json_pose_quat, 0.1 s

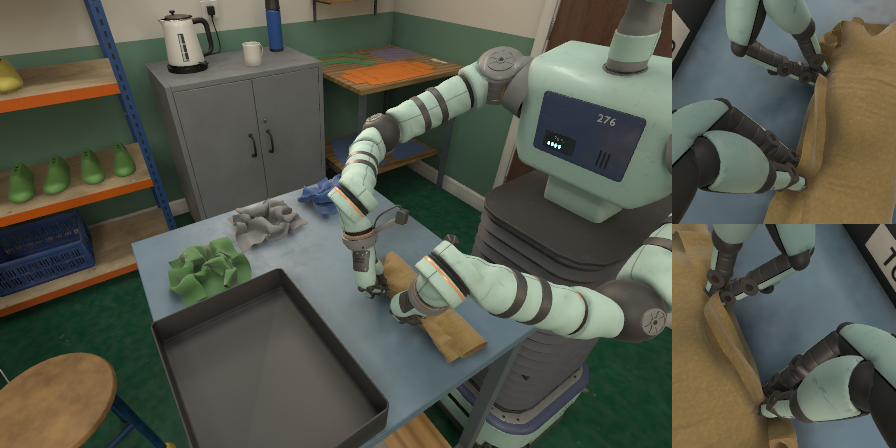R 531 -65 21, -56 0 -83, 70 53 -47, 0, tips 13 35 106, 19 43 106, 3 42 107. L 520 30 28, -56 0 -83, -65 62 44, 0, tips 13 -37 105, 19 -44 106, 3 -41 106. Base. Camera 881 332 576, -42 -68 -60, -85 53 -1
{"right": {"position": [0.531, -0.065, 0.021], "rotation": [0.255, -0.463, -0.837, 0.142], "gripper": 0.000, "thumb": [0.013, 0.035, 0.106], "index": [0.019, 0.043, 0.106], "middle": [0.003, 0.042, 0.107]}, "left": {"position": [0.520, 0.030, 0.028], "rotation": [0.261, 0.418, -0.861, -0.127], "gripper": 0.000, "thumb": [0.013, -0.037, 0.105], "index": [0.019, -0.044, 0.106], "middle": [0.003, -0.041, 0.106]}, "base": [0.000, 0.000, 0.000]}

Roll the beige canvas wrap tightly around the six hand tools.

{"right": {"position": [0.530, -0.065, 0.020], "rotation": [0.255, -0.462, -0.837, 0.143], "thumb": [0.016, 0.067, 0.090], "index": [0.015, 0.021, 0.094], "middle": [0.004, 0.030, 0.100]}, "left": {"position": [0.521, 0.030, 0.028], "thumb": [0.016, -0.068, 0.090], "index": [0.015, -0.022, 0.095], "middle": [0.004, -0.031, 0.100]}}
